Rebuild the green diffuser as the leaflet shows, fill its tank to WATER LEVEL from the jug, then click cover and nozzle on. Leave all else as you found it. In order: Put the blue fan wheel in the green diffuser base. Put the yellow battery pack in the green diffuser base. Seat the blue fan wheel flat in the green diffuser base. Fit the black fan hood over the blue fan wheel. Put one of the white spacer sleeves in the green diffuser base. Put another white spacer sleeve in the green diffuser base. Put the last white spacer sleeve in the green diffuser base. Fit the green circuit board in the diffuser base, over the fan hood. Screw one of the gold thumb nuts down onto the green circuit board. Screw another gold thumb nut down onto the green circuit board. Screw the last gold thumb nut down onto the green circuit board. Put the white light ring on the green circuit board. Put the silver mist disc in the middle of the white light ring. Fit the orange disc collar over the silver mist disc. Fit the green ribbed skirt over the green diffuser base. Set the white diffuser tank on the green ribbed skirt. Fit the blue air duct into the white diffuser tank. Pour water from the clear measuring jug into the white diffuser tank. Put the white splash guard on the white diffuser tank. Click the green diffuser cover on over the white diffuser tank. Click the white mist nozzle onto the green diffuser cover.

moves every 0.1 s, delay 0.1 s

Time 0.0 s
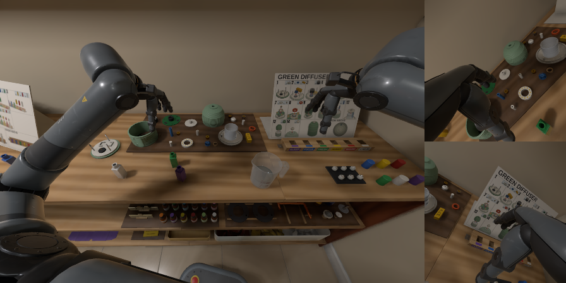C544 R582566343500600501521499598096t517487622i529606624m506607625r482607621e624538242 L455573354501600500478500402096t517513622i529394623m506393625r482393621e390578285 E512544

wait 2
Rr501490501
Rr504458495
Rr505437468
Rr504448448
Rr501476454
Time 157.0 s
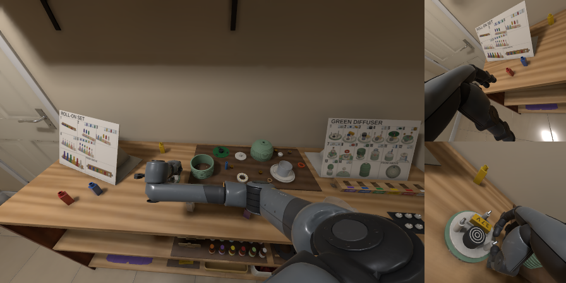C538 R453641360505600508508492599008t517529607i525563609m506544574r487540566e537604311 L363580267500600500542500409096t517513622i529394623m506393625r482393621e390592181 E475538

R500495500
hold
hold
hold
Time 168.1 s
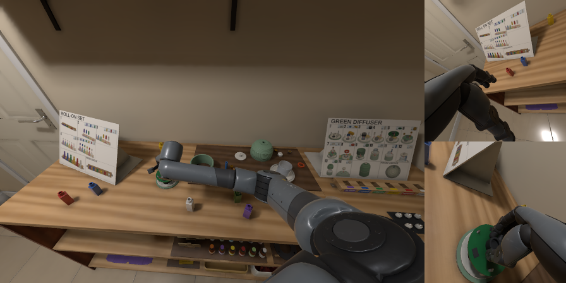C538 R442637364499600502437498578022t517527624i525565624m506566625r487542557e545599316 L363580267500600500542500409096t517513622i529394623m506393625r482393621e389592181 E475538

R501502500t501510498i500496499m500495498
R501501500t500501500i500500501m500499500
Rt500499500i500501500m500501500
Rt500499500i500501500m500502500
R500500500t500498500i500502500m500502500
R500498500t500498500i500503500m500503500
R500492500t500496500i501506500m500505500r500499504
R502484500i500504500m500504500r500498506
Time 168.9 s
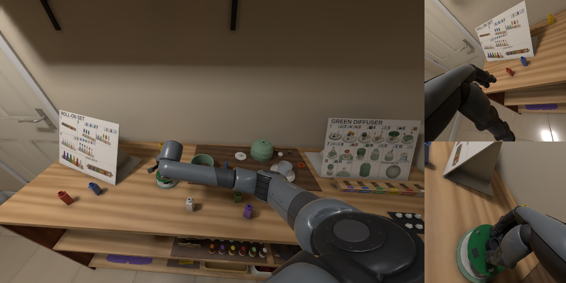C538 R443635364499600501437499578030t516523624i526569625m506570625r487542557e545598316 L363580267500600500542500409096t517513622i529394623m506393625r482393621e389592181 E475538

R511475502t500498500m500502500r500499507
R522471505500502500500r500499506
R536477508500503499500r500500504
R546486511500504499500e537494499
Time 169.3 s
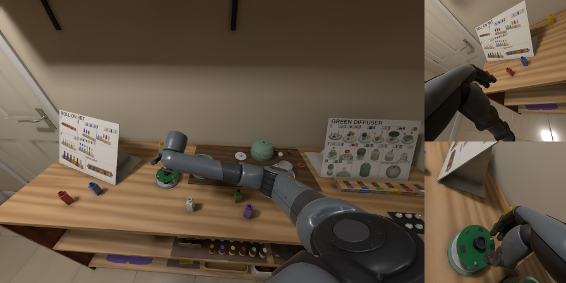C538 R449626366499600502438498579034t516521624i526572625m506572625r487540565e549596318 L363580267500600500542500409096t517513622i529394623m506393625r482393621e390592181 E475538

R552493512499504500500r500500501e542494496
R553496512499504500500
R552498511499504500500
R551499511499504499500
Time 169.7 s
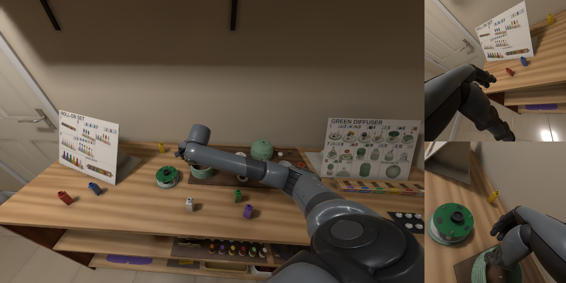C538 R475622371499600501444499583034t516521624i526572625m506572625r487540566e571594314 L363580267500600500542500409096t517513622i529394623m506393625r482393621e389592181 E475538

R551500512500504499500
R551500512500505500500
R552501512499505500500
R552502512499504499500
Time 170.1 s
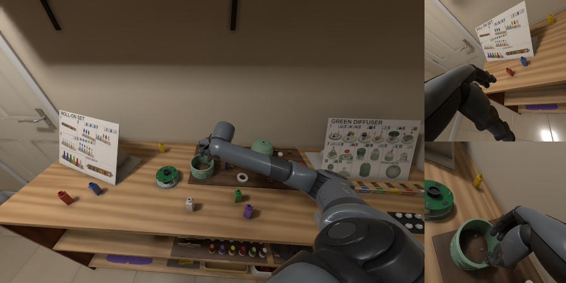C538 R498623377499600501450499587034t516521624i526572625m506572625r487540566e587590307 L363580267500600500542500409096t517513622i529394623m506393625r482393621e389592181 E475538

R551505511499504499500e530484483
R550509511500504500500
R547517511500504500500
R541523509500504499500
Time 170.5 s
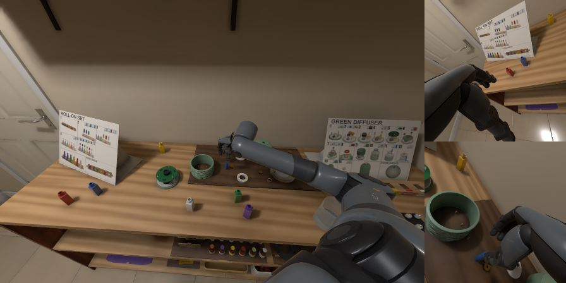C538 R520627382500600500455500589034t516521624i526572625m506572625r487540566e599585299 L363580267500600500542500409096t517513622i529394623m506393625r482393621e389592181 E475538

R526525506500503499500
R513523503
R505515501
hold
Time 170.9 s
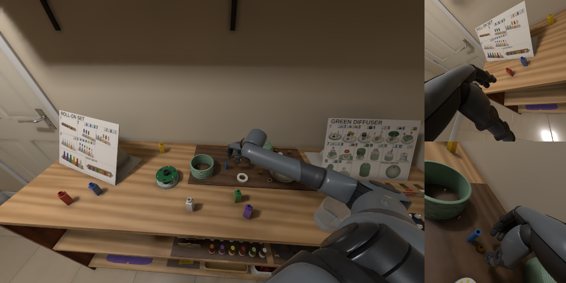C538 R528636383500600500458500591034t516521624i526572625m506572625r487540566e600586295 L363580267500600500542500409096t517513622i529394623m506393625r482393621e389592181 E475538

hold
hold
R498505499t500503500i500499500m500498500
R496511498t501509498i500496499m500496498r500500499
R495517498t500503500i500499500m500498500r500500501
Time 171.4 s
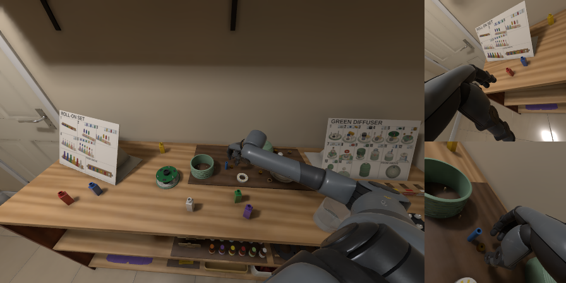C538 R527638383500600500458500591032t517523624i526571625m506571625r487540566e600588295 L363580267500600500542500409096t517513622i529394623m506393625r482393621e389592181 E475538

R495520498t501508498i500496499m500496499r500500499
R497518498t500498501i500500501m500500501r500500501
R499515499
R500508500
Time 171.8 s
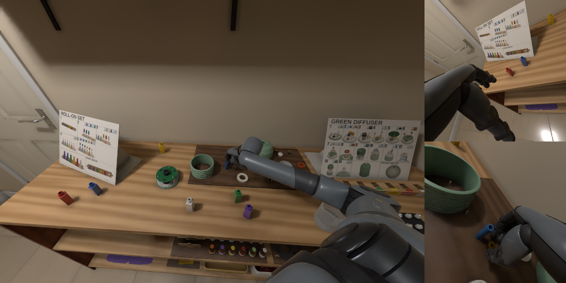C538 R525646382500600500458500591024t517528623i525569625m506568624r487540566e598592294 L363580267500600500542500409096t517513622i529394623m506393625r482393621e389592181 E475538

R500504499t500498500i500501500
Ri500502500
Rt500498500
hold
R501501499i500502500
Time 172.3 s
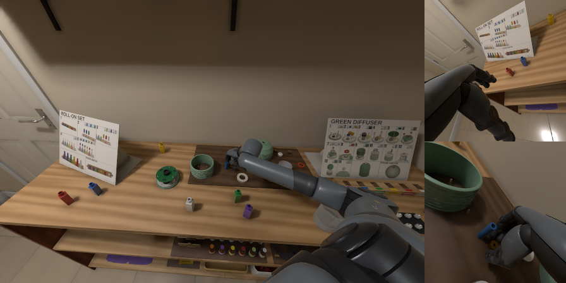C538 R525647383500600501458500591027t517525623i525568624m506569625r487540567e598592295 L363580268500600500542500409096t517513622i529394623m506393625r482393621e389592181 E475538

R501499499t500498500
Ri500502500
R500499500i500501500
Rt500501500i500499500
hold
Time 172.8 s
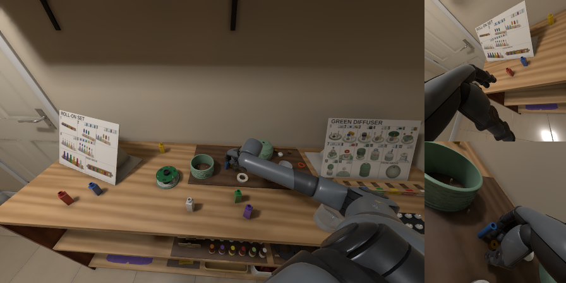C538 R525646382500600500458500591029t517524623i526570624m506569625r487540567e598591294 L363580267500600500542500409096t517513622i529394623m506393625r482393621e389592181 E475538

Rt500502500i500498500m500497500
Rt500504500i500496500m500495500
Rt500504500i500496500m500495500
Rt500504500i500496500m500494500
Rt500503500i500496500m500494500
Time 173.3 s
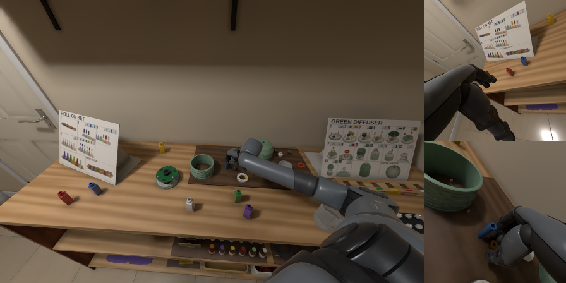C538 R525646382500600500458500591022t517527623i525566624m506565625r487540567e598591294 L363580267500600500542500409096t517513622i529394623m506393625r482393621e389592181 E475538

Rt500503500i500496500m500494500
Rt500503500i500496500m500494499
Rt500504500i500496500m500494499
Rt500499500i500496500m500500499
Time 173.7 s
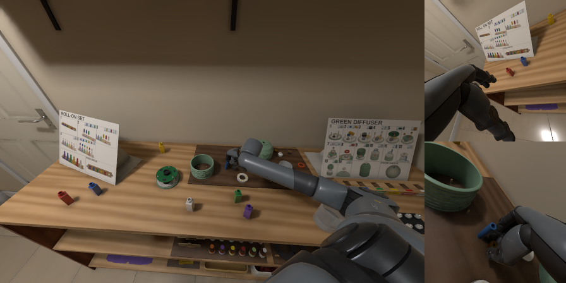C538 R525646382500600500458500591013t517530623i525561624m506559625r487540567e598591294 L363580267500600500542500409096t517513622i529394623m506393625r482393621e389592181 E475538

Ri500495500
Ri500495500
Rt500504500i500499500m500498500
Rt501510498i500499499m500496499r500500498
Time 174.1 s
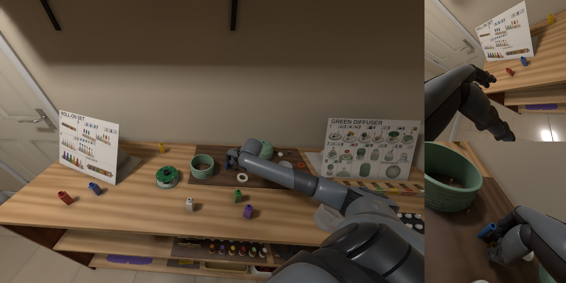C538 R525646382500600500458500591013t517529624i524557625m506559624r487540567e598591294 L363580267500600500542500409096t517513622i529394623m506393625r482393621e389592181 E475538

Rr500500497
R500499500t501508498i500498499
R500491500i500496498r500500497
R500481500t500508498i500495498m500496498r500500497
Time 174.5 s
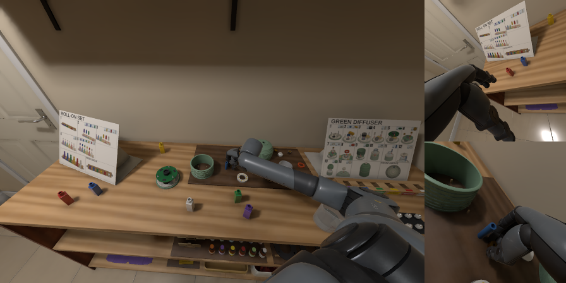C538 R525646382500600500458500591010t517532624i525558625m506558624r487540564e598591294 L363580267500600500542500409096t517513622i529394623m506393625r482393621e389592181 E475538

R499468500r500500497
R496458500500498500500i500496499r500500497
R480459498500488500500t501509497m500495498r500500497
R464469497499479500500m500496498
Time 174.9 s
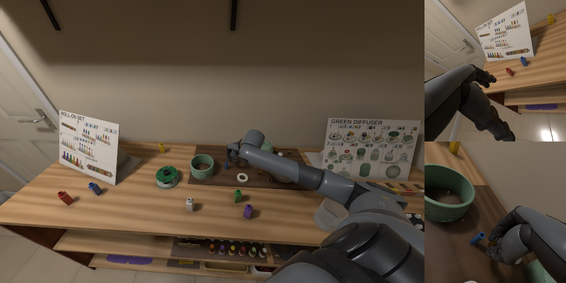C538 R525633382500600500457500590010t517532624i524558624m506558624r487540561e600586296 L363580267500600500542500409096t517513622i529394623m506393625r482393621e389592181 E475538

R455480497499475500500t501508498r500501498
R451489497499473501500t501509498m500495498r500501498
R450494496500472501500t501511497i500494498m500494498
R449496495500472501500t501512497r500501499
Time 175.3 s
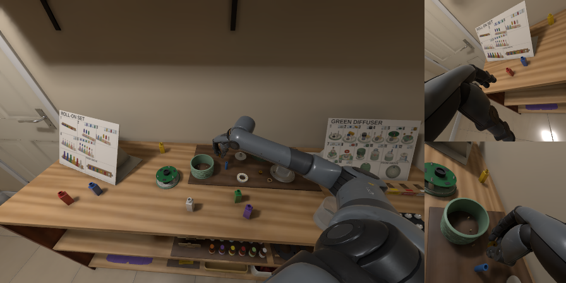C538 R503623380500600499423501564009t517532623i524558624m506558624r487541558e589584309 L363580267500600500542500409096t517513622i529394623m506393625r482393621e390592181 E475538

R448498495500472501500m500494497
R447500496500472501500r500502499
R448500496500472500500
R448500495500472500500
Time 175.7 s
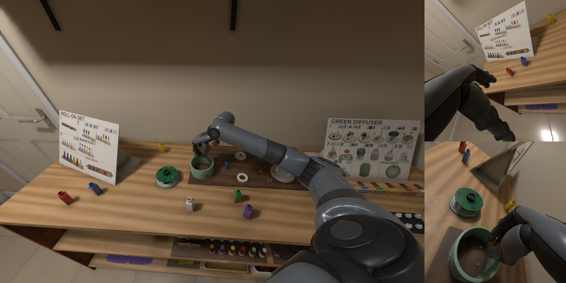C538 R483622379500600500405500531009t517532623i524558624m506557624r487542557e575585317 L363580267500600500542500409096t517513622i529394623m506393625r482393621e389592181 E475538

R448501496500473501500
R448503496500473501500
R451506496500473501500
R454509496501474501500
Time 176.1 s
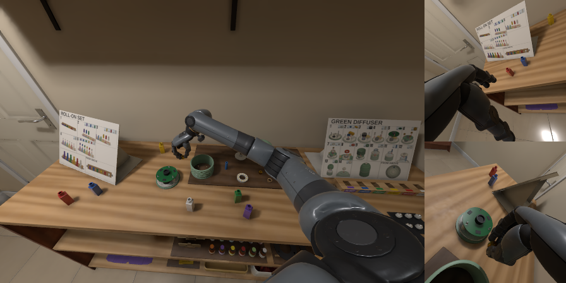C538 R457624376500600499401500483009t517532623i524558624m506557624r486543556e543581326 L363580267500600500542500409096t517513622i529394623m506393625r482393621e389592181 E475538

R466514497501481500500
R478516498501487500500
R491510500
R499503500
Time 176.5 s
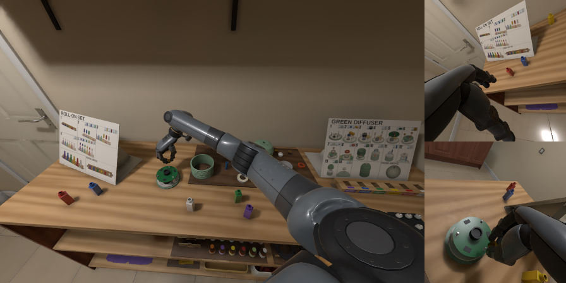C538 R444629375501600499409500459009t517532623i524558624m506557624r486543556e526577325 L363580267500600500542500409096t517513622i529394623m506393625r482393621e390592181 E475538

R502500501500500500500t501510497i500495498m500495498
R501500501t501508498i500496499
hold
Rm500496498
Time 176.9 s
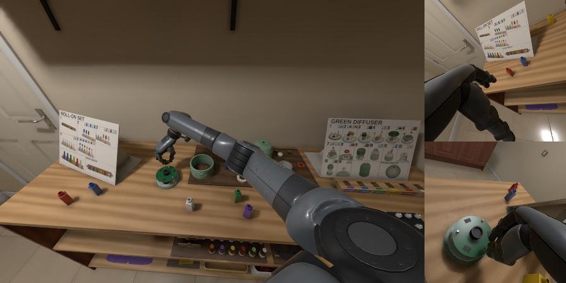C538 R443630375500600499409500458009t517532624i524558625m506558624r486543556e524576324 L363580267500600500542500409096t517513622i529394623m506393625r482393621e389592181 E475538

R501504500
R502508499
R502509499
R501509499
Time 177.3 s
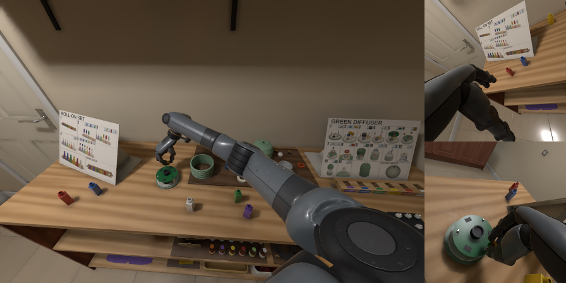C538 R444632375501600499409500458010t517532624i524558625m506558624r486543556e524578324 L363580267500600500542500409096t517513622i529394623m506393625r482393621e389592181 E475538

R499508500
R498506500
R499503500
R501503500
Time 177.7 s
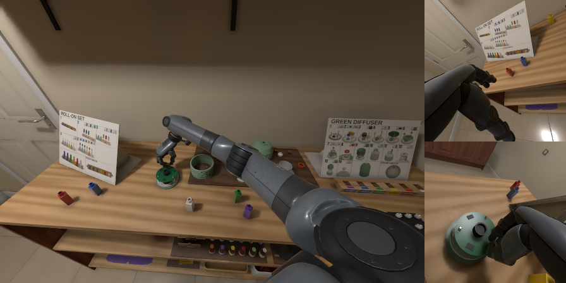C538 R443635375501600499409500458009t517532624i524558625m506557624r486543556e523578324 L363580267500600500542500409096t517513622i529394623m506393625r482393621e390592181 E475538

Rt500510497i500495498m500495498
R500503500t500512497
Rt501512496i500494498m500494498
hold
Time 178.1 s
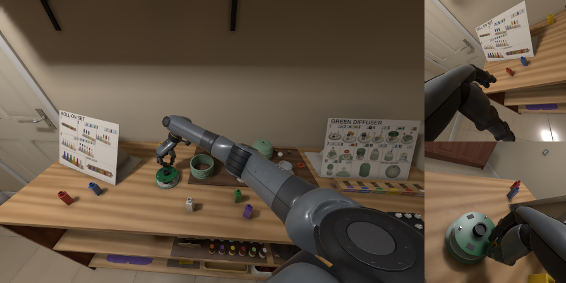C538 R443635375500600500409500458009t517532624i524557624m506557624r486543556e522578324 L363580267500600500542500409096t517513622i529394623m506393625r482393621e389592181 E475538

Ri500495498
hold
R500502499
hold
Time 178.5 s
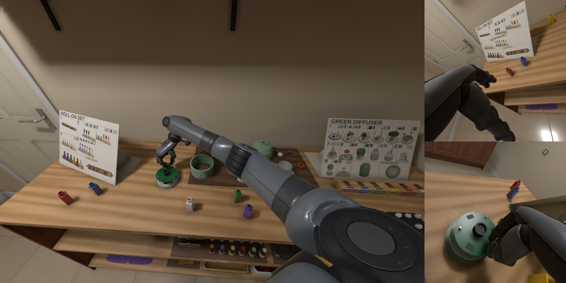C538 R443635375500600500409500458009t517532623i524557624m506557624r486543556e523578324 L363580267500600500542500409096t517513622i529394623m506393625r482393621e389592181 E475538

R501502498
hold
R502500500t501510498i500496499m500495498
R502499501t501508498i500497499m500496498
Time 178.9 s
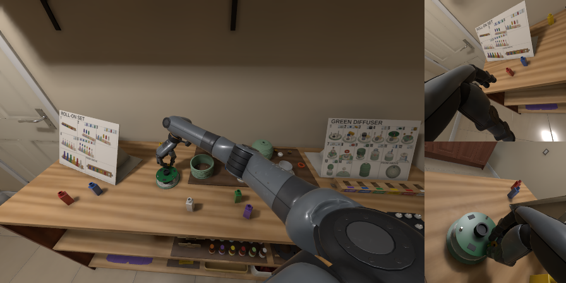C538 R444636374501600500409500458009t517532623i524557624m506557624r486543556e524579323 L363580267500600500542500409096t517513622i529394623m506393625r482393621e390592181 E475538

R502499502
R500499502i500496499
R499500502m500495498
R498500502
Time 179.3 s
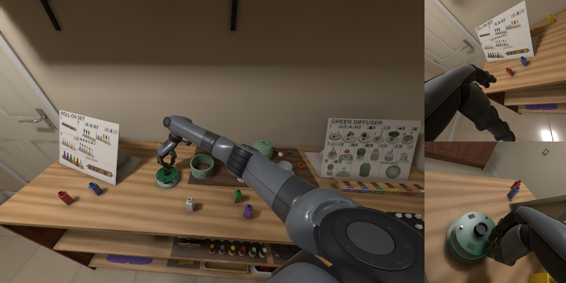C538 R444635375501600499409500458010t517532623i525558624m506558624r486543556e522578324 L363580267500600500542500409096t517513622i529394623m506393625r482393621e389592181 E475538

R498500501
R498500500
R498500499
R499499498
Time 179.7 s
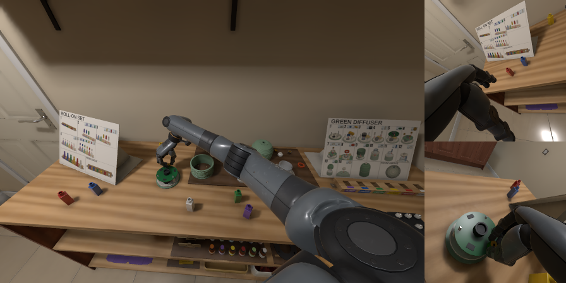C538 R443636375501600499409500458010t517532623i524558624m506557624r486543556e521577323 L363580267500600500542500409096t517513622i529394623m506393625r482393621e389592181 E475538

R500500497
R501500498
R502500500
hold
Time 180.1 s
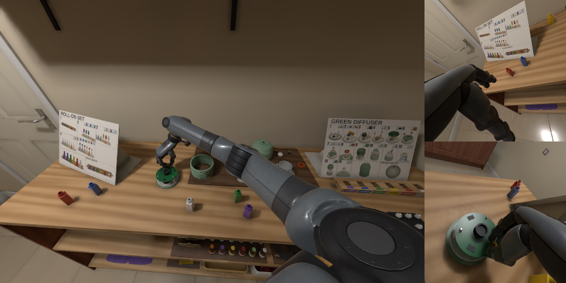C538 R443635375501600500409500458010t517532623i524558624m506557624r486543556e523578323 L363580267500600500542500409096t517513622i529394623m506393625r482393621e389592181 E475538

R501501501
hold
hold
hold
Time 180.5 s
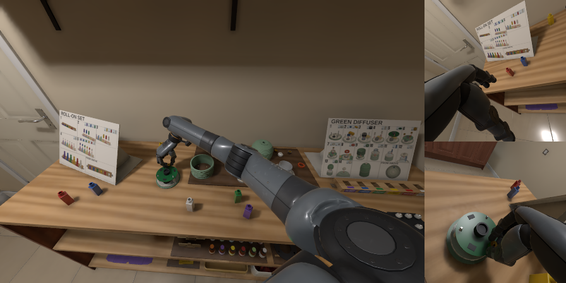C538 R443636375501600499409500458010t517532623i524558624m506557624r486543556e522578323 L363580267500600500542500409096t517513622i529394623m506393625r482393621e390592181 E475538

hold
hold
R501500500
hold
hold
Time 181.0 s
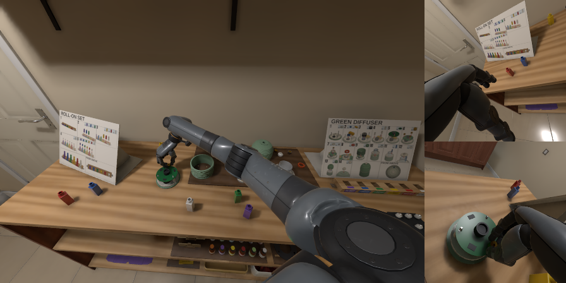C538 R444636375501600499409500458010t517532623i524558624m506557624r486543556e523578323 L363580267500600500542500409096t517513622i529394623m506393625r482393621e390592181 E475538

R501502500
R501504500
R501504500
R500503500500502500500
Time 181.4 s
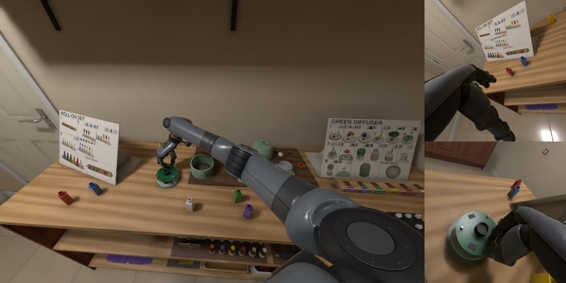C538 R444637375501600499409500458010t517532623i524558624m506557624r486543556e522578323 L363580267500600500542500409096t517513622i529394623m506393625r482393621e390592181 E475538

R500502500501515500500
R501501500501529500500e543521503
R501501501500537500500t500511497i500495498m500495497
R500502500500543500500t500512497m500494497e534525492
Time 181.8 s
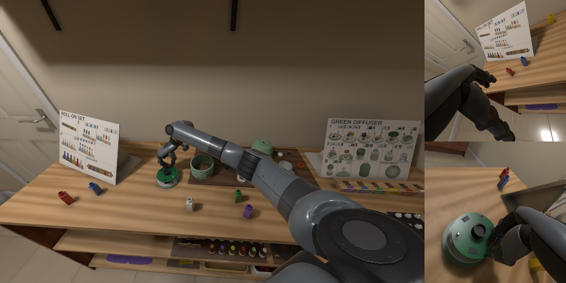C538 R444637375501600500401501486009t517532623i524558624m506557624r486543556e532584324 L363580268500600500542500409096t517513622i529394623m506393625r482393621e390593181 E475538

R499502499500547500500e523530487
R499501500500549500500
R499502500501551500500m500493497
R500502500501552500500t502511497
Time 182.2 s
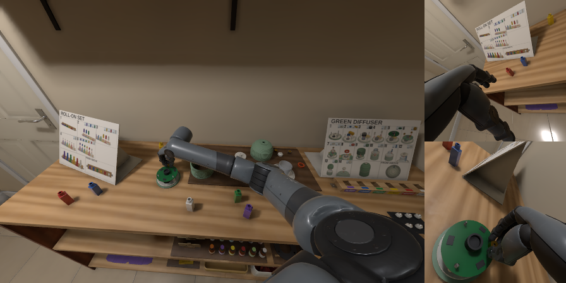C538 R443637376501600499416501555009t516532623i524557624m506558624r486543556e542594320 L363580267500600500542500409096t517513622i529394623m506393625r482393621e389592181 E475538

R500501500501551500500
R500502500501551499500
R500502500501552499500
R500501500501551499500e456492491
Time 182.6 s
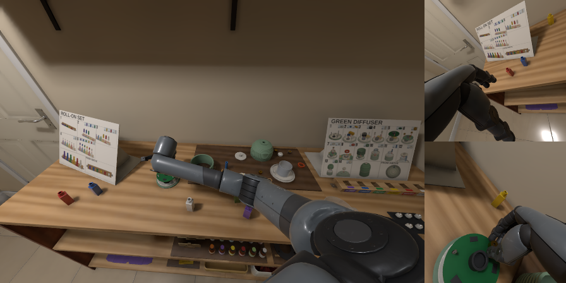C538 R443637376500600499489501599009t517532623i524558624m506558624r486543556e528600312 L363580267500600500542500409096t517513622i529394623m506393625r482393621e389592181 E475538

R500501500501551499500
R501501500500552499500
R501501500500547499500e448469490
R501501499501528499500
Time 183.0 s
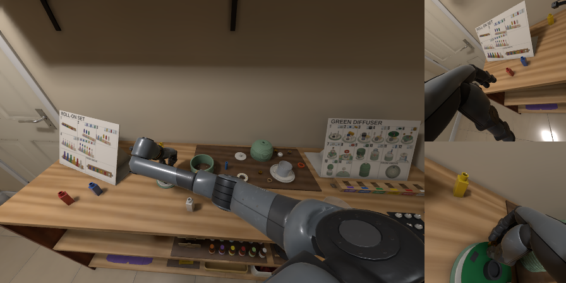C538 R444637376499600499559501580009t517532623i524558624m506557624r486543556e507591308 L363580267500600500542500409096t517513622i529394623m506393625r482393621e390592181 E475538

R501500499
hold
hold
Rt501508498i500496499m500495498
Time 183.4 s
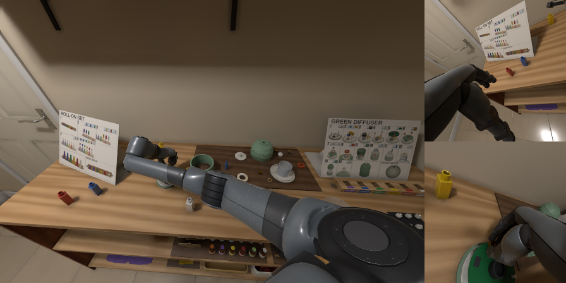C538 R444637376499600500566500575009t517532623i524558624m506557624r486543556e504589308 L363580267500600500542500409096t517513622i529394623m506393625r482393621e389592181 E475538

Rt500502500i500499500m500499500
R500500500t500499500i500501500m500501500
Rt500499500i500501500m500501500
Rt500498500i500502500m500502500
Rt500498500i500503500m500503500
Rt500497500
Rt500499500i500503500m500504500r500499502
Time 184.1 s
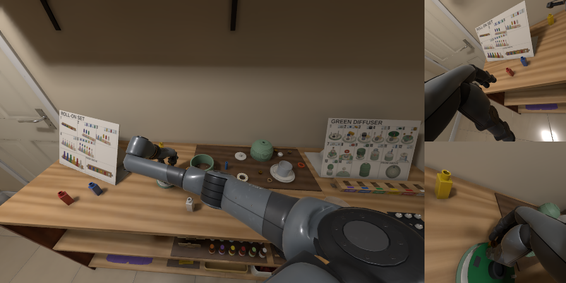C538 R444637376500600500566500576016t517529624i525562624m506561624r486543556e504589308 L363580267500600500542500409096t517513622i529394623m506393625r482393621e390592181 E475538

Rr500498506
Rt500501500i500502500r500497506
Rr500498507
R500499500i500501500m500501500r500499505
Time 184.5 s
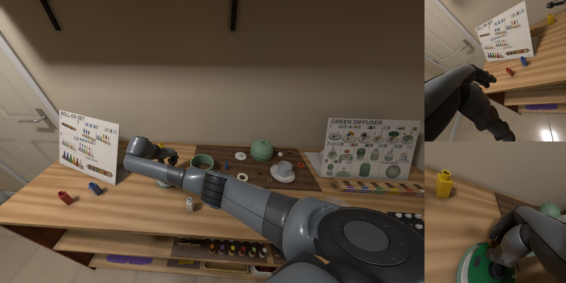C538 R444637376500600500566500576019t517529624i525564624m506564624r487540563e504589308 L363580267500600500542500409096t517513622i529394623m506393625r482393621e389592181 E475538

R500498500500496500500
R500498500500478500500
R500498499500460500500r500500501
R501498499499451500500e554521515
